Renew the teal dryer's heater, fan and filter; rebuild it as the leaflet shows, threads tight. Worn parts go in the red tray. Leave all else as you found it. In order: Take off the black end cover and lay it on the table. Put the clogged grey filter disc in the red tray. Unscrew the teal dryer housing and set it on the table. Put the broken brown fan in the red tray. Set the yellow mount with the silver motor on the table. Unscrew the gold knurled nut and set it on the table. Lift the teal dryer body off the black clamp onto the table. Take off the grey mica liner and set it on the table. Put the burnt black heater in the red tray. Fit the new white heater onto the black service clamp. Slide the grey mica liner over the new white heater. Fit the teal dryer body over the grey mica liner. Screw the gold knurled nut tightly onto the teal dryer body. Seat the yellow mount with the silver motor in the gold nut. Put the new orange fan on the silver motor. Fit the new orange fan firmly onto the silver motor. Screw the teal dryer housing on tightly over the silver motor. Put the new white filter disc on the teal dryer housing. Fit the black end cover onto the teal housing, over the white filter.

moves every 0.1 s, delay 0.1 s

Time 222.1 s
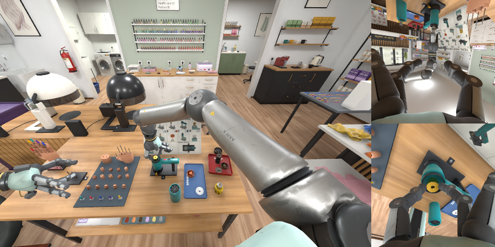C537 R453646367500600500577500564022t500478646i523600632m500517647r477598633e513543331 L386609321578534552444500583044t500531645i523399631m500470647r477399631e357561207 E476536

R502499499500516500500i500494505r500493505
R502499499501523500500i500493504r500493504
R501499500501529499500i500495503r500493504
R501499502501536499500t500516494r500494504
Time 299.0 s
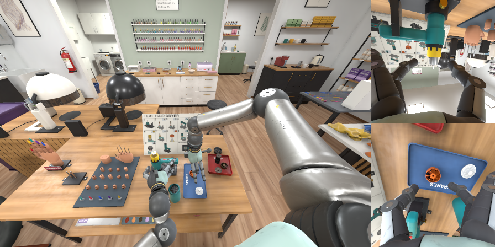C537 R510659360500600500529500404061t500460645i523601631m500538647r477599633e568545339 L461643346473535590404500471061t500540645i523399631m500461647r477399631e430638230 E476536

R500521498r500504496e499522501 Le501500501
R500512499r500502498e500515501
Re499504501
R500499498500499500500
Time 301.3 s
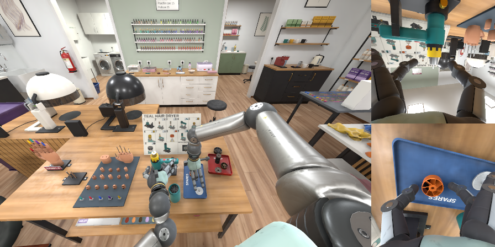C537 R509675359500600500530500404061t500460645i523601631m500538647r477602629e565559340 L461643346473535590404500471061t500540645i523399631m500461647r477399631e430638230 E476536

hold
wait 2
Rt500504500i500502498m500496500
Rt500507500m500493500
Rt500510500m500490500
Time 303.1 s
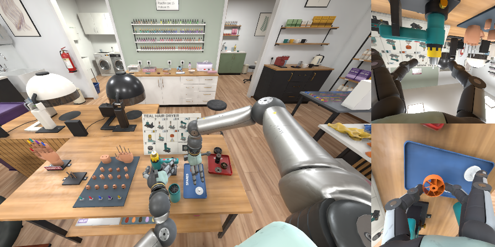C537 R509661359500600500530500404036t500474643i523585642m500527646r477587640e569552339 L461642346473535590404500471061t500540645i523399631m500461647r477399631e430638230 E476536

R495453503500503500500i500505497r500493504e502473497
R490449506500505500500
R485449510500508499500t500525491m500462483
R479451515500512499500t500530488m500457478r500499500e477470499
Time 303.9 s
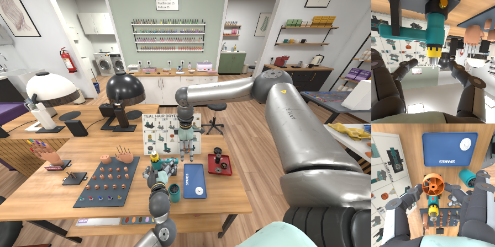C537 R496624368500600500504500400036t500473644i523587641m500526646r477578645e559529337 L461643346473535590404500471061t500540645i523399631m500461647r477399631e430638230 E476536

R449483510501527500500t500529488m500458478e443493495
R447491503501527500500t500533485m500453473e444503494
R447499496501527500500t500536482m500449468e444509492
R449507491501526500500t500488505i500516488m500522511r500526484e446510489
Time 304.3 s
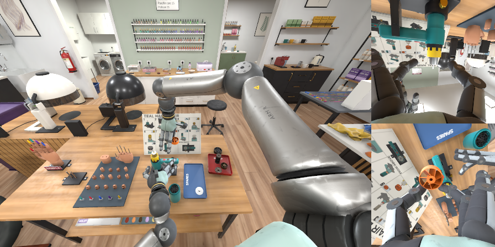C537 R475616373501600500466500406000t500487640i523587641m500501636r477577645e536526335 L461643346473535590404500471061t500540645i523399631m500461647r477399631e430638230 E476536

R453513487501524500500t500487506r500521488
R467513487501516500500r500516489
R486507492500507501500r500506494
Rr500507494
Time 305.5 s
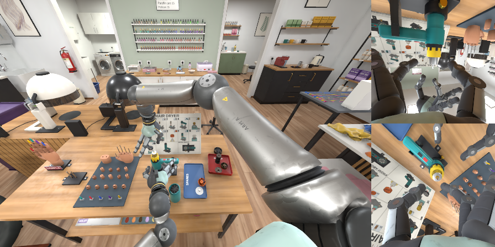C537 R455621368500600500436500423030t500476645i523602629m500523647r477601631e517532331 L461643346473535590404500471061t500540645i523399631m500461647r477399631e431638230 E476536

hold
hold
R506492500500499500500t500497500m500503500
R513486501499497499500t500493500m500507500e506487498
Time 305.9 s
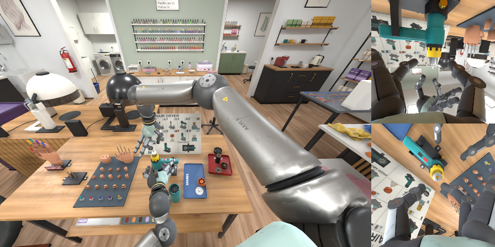C537 R455621368500600500436500423030t500476645i523602629m500523647r477601631e517532331 L461643346473535590404500471061t500540645i523399631m500461647r477399631e430638230 E476536

R526484501499493498500t500490500m500509500e514480499
R538486501498490497500t500489500m500510500
R549490499497487497500
R554496496497485496500
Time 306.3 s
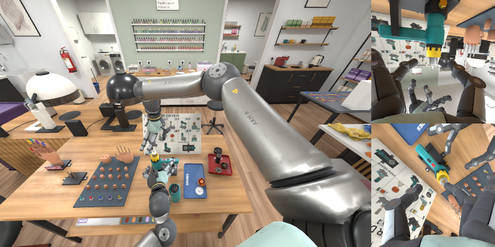C537 R465615369503600499443500418047t500467645i523602629m500531647r477601631e525525331 L461643346473535590404500471061t500540645i523399631m500461647r477399631e431638230 E476536

R554502491497484495500
R553507485497484494500
R550513480498484494500e532494501
R546518476498485495500e529496500
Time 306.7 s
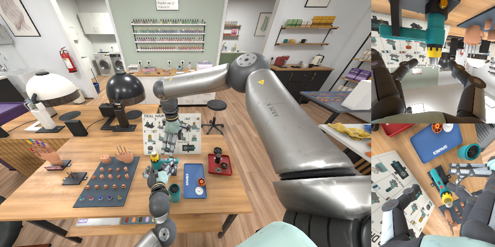C537 R488616366510599496464500407055t500463645i523602629m500535647r477601631e542520333 L461643346473535590404500471061t500540645i523399631m500461647r477399631e430638230 E476536

R543525473498486495500e528506503
R538530472499487495500e524514506
R531536473499488495500e516517507
R525540475500490496500e508519507
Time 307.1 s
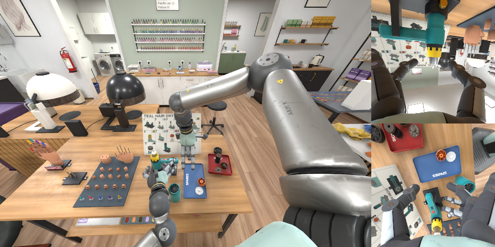C537 R507627356518598497485500401055t500463645i523602629m500535647r477601631e555521334 L461643346473535590404500471061t500540645i523399631m500461647r477399631e430638230 E476536

R521547476500492497500
R515548481500494498500
R510549486500496498500e498539510
R506546491500497499500e499543509
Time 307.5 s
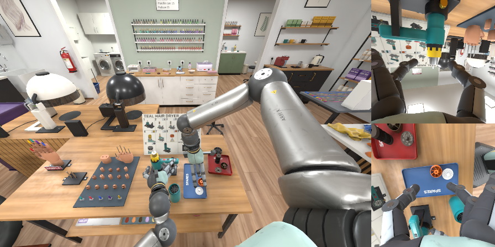C537 R517647347523597500498500400055t500463645i523602629m500535647r477601631e557532338 L461643346473535590404500471061t500540645i523399631m500461647r477399631e430638230 E476536

R503538495e497535506
R501528497e498526504
R500514498e500516502
R500504499
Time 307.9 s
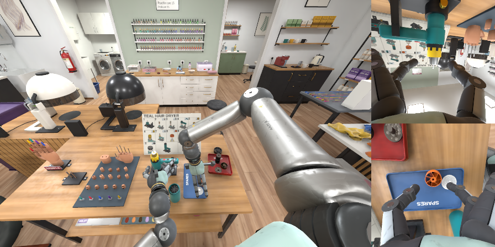C537 R518664345524597500501500400055t500463645i523602629m500535647r477601631e556547340 L461643346473535590404500471061t500540645i523399631m500461647r477399631e430638230 E476536

hold
hold
R501504499500500501500e505509500 Le501506503
R502510498500500502500e510514500
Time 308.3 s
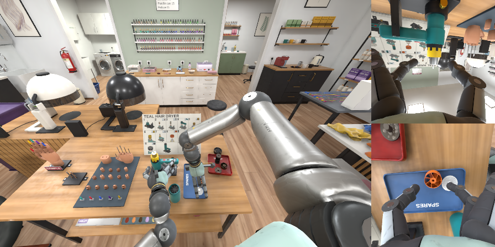C537 R518666345524597500500500400055t500463645i523602629m500535647r477601631e557549341 L461643346473535590404500471061t500540645i523399631m500461647r477399631e430638230 E476536

R504513498500500502500e511517500
R504513499500500502500e509515500 Le500501501
R504514498500500502500e508515499
R502510499e506512499
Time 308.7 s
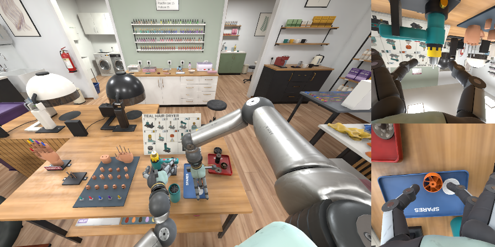C537 R520670345521598500501500400055t500463645i523602629m500535647r477601631e561554340 L461642346473535590404500471061t500540645i523399631m500461647r477399631e430638230 E476536

R501505499e504508499
Re500504500
R500499499
hold
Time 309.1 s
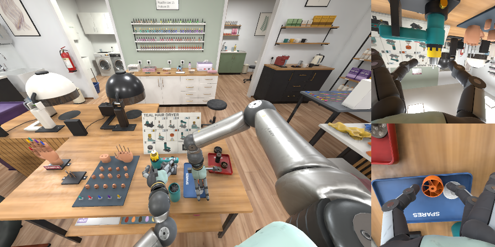C537 R521672345520598500500500400055t500463645i523602629m500535647r477601631e563556340 L461641346473535590404500471061t500540645i523399631m500461647r477399631e430638230 E476536

hold
hold
Rt500504500m500497500r500502498
Rt500507500m500493500
Rt500511500m500490500
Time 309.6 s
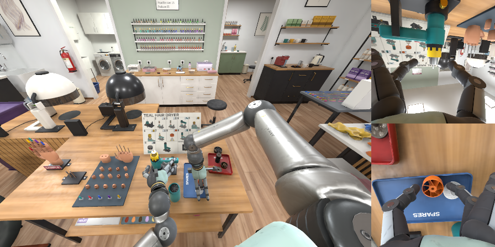C537 R521672345520598500500500400053t500464645i523602629m500534647r477601631e563556340 L461641346473535590404500471061t500540645i523399631m500461647r477399631e430638230 E476536

Rt500505499m500493499r500502498
Rt500521494i500497502m500471490r500499500
Rt500509498i500499500m500488497r500502498
Rt500527490i500496503m500464484r500501499
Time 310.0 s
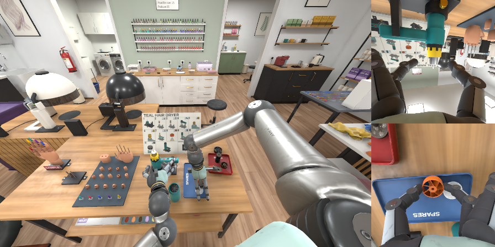C537 R521672345520598500500500400037t500472645i523601631m500526646r477598633e563556340 L461641346473535590404500471061t500540645i523399631m500461647r477399631e430638230 E476536

Rt500541478i500495504m500446463r500499501
R499495499500500503500t500546472i500494505m500441453r500496503
R499488499500500508500t500544474i500494505m500441455r500494504
R499482499501500512500t500542476i500493505m500441456r500494504
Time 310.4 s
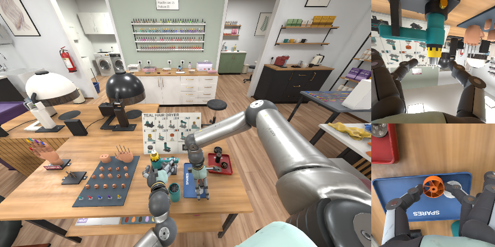C537 R521671345517599500500500400035t500474644i523595635m500526646r477595636e565556340 L461641346473535590404500471061t500540645i523399631m500461647r477399631e431638230 E476536

R499480499501500514500i500493504m500441456r500493504
R499484500500500511500i500493504r500493504
R499492500500500505500i500493504r500493504
Ri500493504r500493504
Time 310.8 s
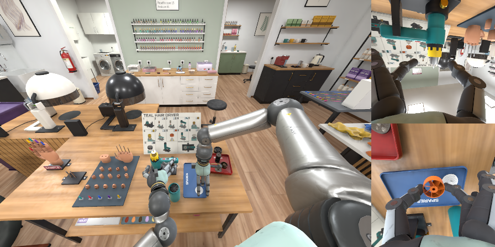C537 R520664345500600500501500400034t500474644i523587640m500526646r477587641e580553336 L461641346473535590404500471061t500540645i523399631m500461647r477399631e430638230 E476536

R498499499500500500500i500494503r500493503
Ri500494503
Ri500495502r500496502
hold
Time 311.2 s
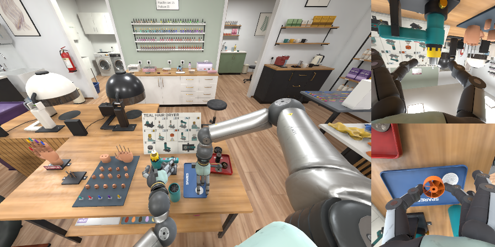C537 R520664345500600500501500400034t500474644i523580644m500526646r477579644e581552336 L461641346473535590404500471061t500540645i523399631m500461647r477399631e430638230 E476536

R501500498
hold
hold
hold
R500489499
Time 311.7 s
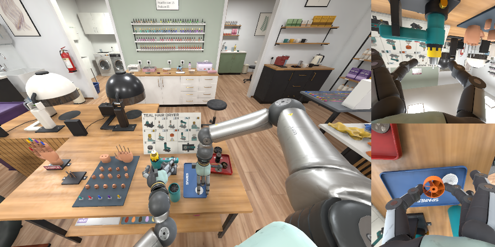C537 R520664345500600500501500400034t500474644i523578645m500526646r477578645e581553336 L461641346473535590404500471061t500540645i523399631m500461647r477399631e430638230 E476536

R499478499
R499471499
R499466499e503481497
R496459502500501500500
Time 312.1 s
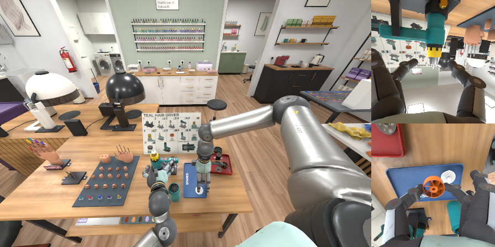C537 R520657345500600501501501400034t500474644i523578645m500526646r477578645e583549335 L461641346473535590404500471061t500540645i523399631m500461647r477399631e430638230 E476536

R493453506500503500500
R488452511499505500500
R483452516499506499500e485475501
R476458520500508499500e475467502
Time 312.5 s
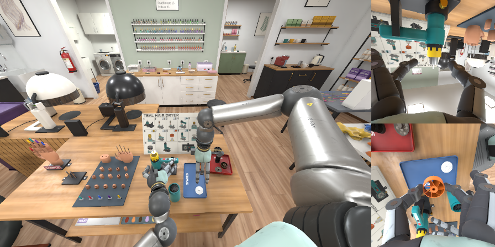C537 R517638348499600500496500400034t500474644i523578645m500526646r477578645e584540333 L461641346473535590404500471061t500540645i523399631m500461647r477399631e430638230 E476536

R470463523501511500500e467470503
R464469524500513500500e461479505
R460476523500514500500e455482505
R456482523501515500500e449485504
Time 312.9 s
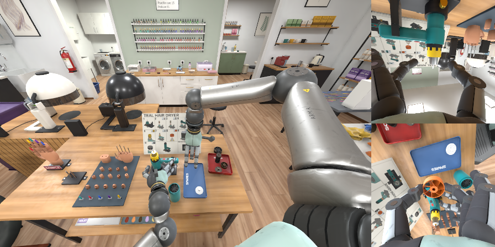C537 R505622357500600500481500402034t500474644i523578645m500526646r477578645e571528334 L461641346473535590404500471061t500540645i523399631m500461647r477399631e430638230 E476536

R452487520501515500500
R451494515500515500500
R448498511500516500500
R448503506501516500500e442507497
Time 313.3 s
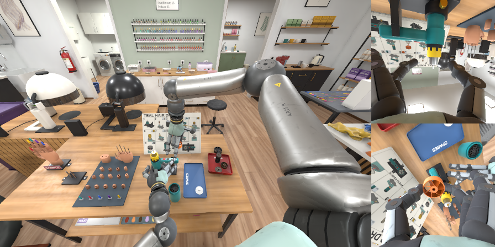C537 R485616366500600500460500409034t500474644i523578645m500526646r477578645e549525336 L461641346473535590404500471061t500540645i523399631m500461647r477399631e430638230 E476536

R449506503501515500500e443505492
R451508499501514500500e446510490
R455511496501513500500
R466513495501509500500
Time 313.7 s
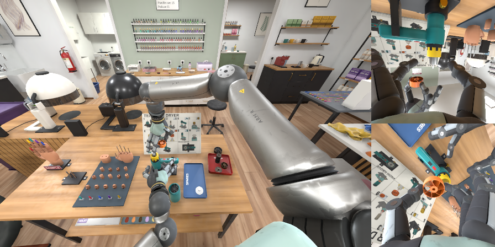C537 R463619368500600500440500420034t500474644i523578645m500526646r477578645e526528333 L461642346473535590404500471061t500540645i523399631m500461647r477399631e431638230 E476536

R477512495501506501500
R490507497
hold
hold
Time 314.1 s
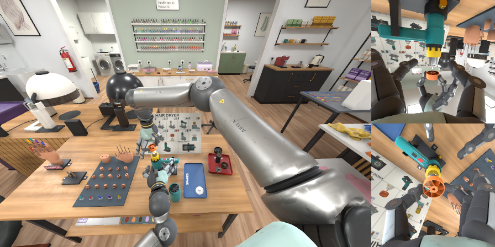C537 R452624367500600500432500427034t500474644i523578645m500526646r477578645e515534330 L461642346473535590404500471061t500540645i523399631m500461647r477399631e431638230 E476536

hold
R501502499499500499500
R502504500
R502505500
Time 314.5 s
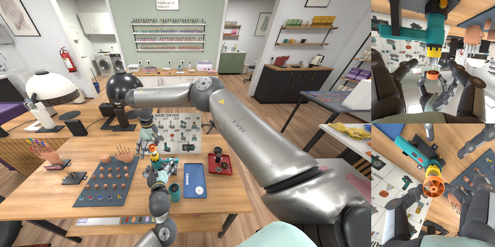C537 R452625367500600500432500427034t500474644i523578645m500526646r477578645e514534330 L461642346473535590404500471061t500540645i523399631m500461647r477399631e431638230 E476536

R501505499499500500500
R501505498
R500504498
R500503498
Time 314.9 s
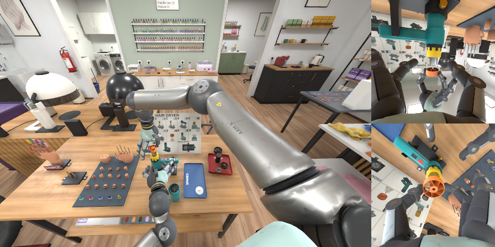C537 R452627367501600498432499427034t500474644i523578645m500526646r477578645e513536330 L461642346473535590404500471061t500540645i523399631m500461647r477399631e431638230 E476536

R501503499
R501504499
R501504499
R501505499t500541477m500441455
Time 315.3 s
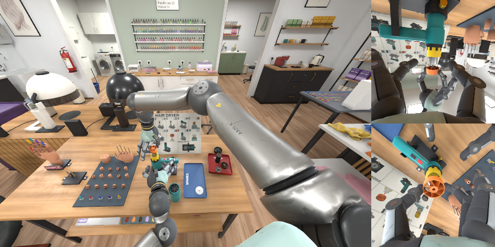C537 R452628367501600498432499427034t500475644i523578645m500526645r477578645e513537330 L461641346473535590404500471061t500540645i523399631m500461647r477399631e431638230 E476536

hold
hold
R501504498
hold
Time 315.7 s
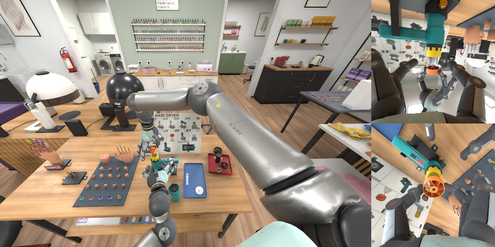C537 R452629368500600499432499427034t500475643i523578645m500526645r477578645e513537331 L461642346473535590404500471061t500540645i523399631m500461647r477399631e431638230 E476536

R501505497m500441454
R501506497
hold
R501507498
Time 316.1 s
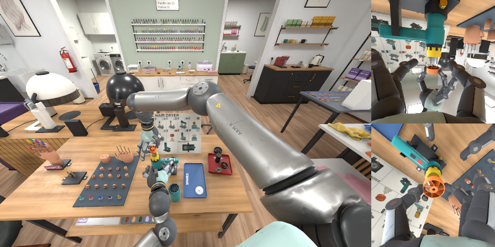C537 R452629367500600499432499427034t500474644i523578645m500526645r477578645e513537331 L461642346473535590404500471061t500540645i523399631m500461647r477399631e431638230 E476536

hold
hold
hold
R502507497
R502508497
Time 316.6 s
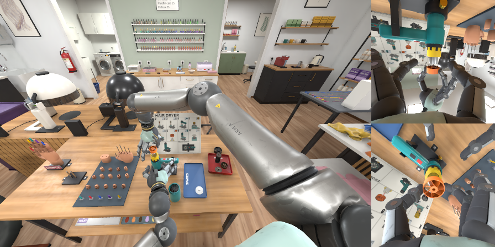C537 R452629368500600499432499427034t500474643i523578645m500526645r477578645e513537331 L461642347473535590404500471061t500540645i523399631m500461647r477399631e431638231 E476536

hold
hold
R502508497t500542476m500440453
R502509497
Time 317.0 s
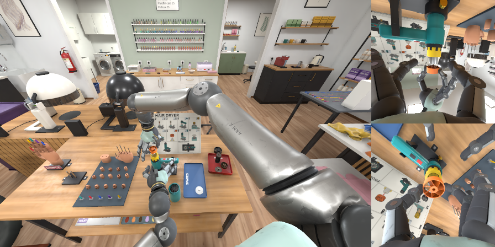C537 R452629367500600499432499427034t500474643i523578645m500526645r477578645e513537331 L461642347473535590404500471061t500540645i523399631m500461647r477399631e430638231 E476536

hold
Rt500543474m500440454
hold
hold
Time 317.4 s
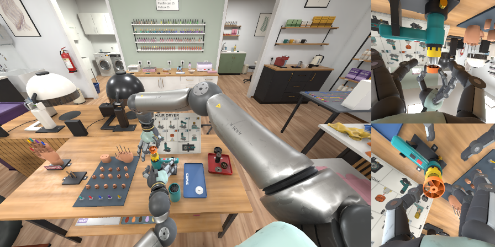C537 R452630367500600499432499427034t500475643i523578645m500526645r477578645e513538331 L461642347473535590404500471061t500540645i523399631m500461647r477399631e430638231 E476536

R501508498
R501509499
hold
hold
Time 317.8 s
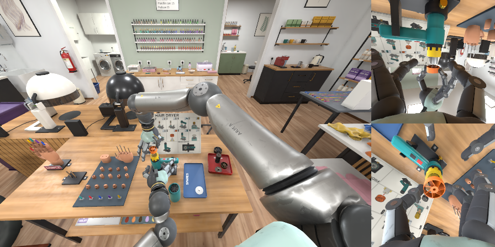C537 R452630368500600499432499427034t500476643i523578645m500527645r477578645e513538331 L461641347473535590404500471061t500540645i523399631m500461647r477399631e430638231 E476536

hold
R501506499
R501503499
R501501499
R501499499
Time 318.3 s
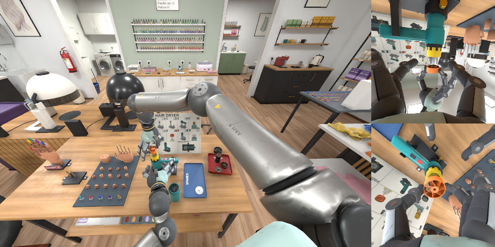C537 R452630368500600498432499427034t500476643i523578645m500528645r477578645e513538331 L461642347473535590404500471061t500540645i523399631m500461647r477399631e430638231 E476536

hold
R501499498
hold
hold
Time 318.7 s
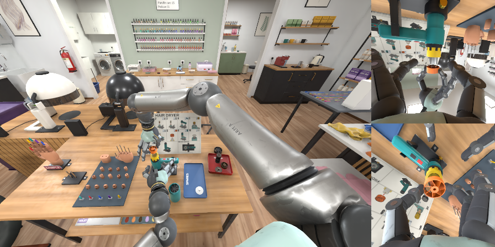C537 R452629367501600498432499427034t500476643i523578645m500528645r477578645e513537330 L461641346473535590404500471061t500540645i523399631m500461647r477399631e431638230 E476536

Rt500533484m500448470
Rt500512496m500479494
Rt500499500m500499500
Rm500500499
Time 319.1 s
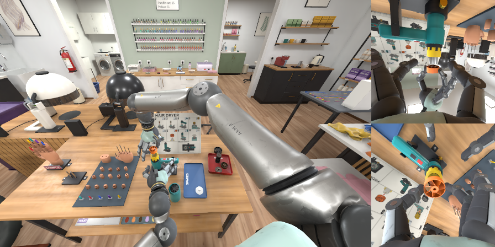C537 R452629367501600498432499427036t500475643i523578645m500528646r477578645e513537330 L461641346473535590404500471061t500540645i523399631m500461647r477399631e431638230 E476536

Rm500500499
Rt500500499m500499500
Rt500497500i500503499m500501500r500503499
Rt500492501i500510495m500504500r500510495
Rt500490502i500514493m500505501r500514492
Rt500493502i500514492r500517489
Ri500512492m500501500r500515490
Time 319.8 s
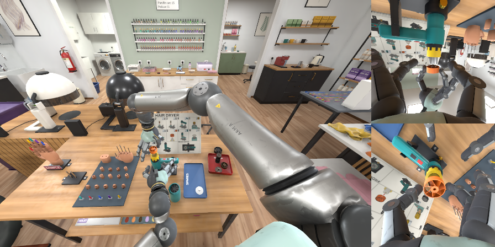C537 R452629367501600498432499427048t500468644i523586641m500534646r477586641e513537330 L461642346473535590404500471061t500540645i523399631m500461647r477399631e431638230 E476536

R500499498501500500500i500511492r500510492
Ri500508493r500506495
R499499498501500501500r500504497
R499499498501500501500i500502498
